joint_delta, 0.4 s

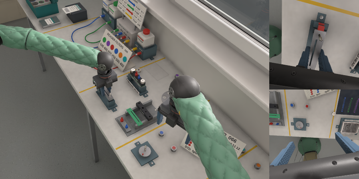R joints 122 55 -100 114 -67 97 -121, 656 -260 295, 0 0 -100, 0 -100 0, 110. L joints 107 44 -110 106 99 -79 -48, 766 195 57, 0 0 -100, 96 -29 0, 23. Torso joints 506. Camera 154 -476 1072, 53 42 -74, 66 -75 4

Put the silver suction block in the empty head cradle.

L493499499499493505501477
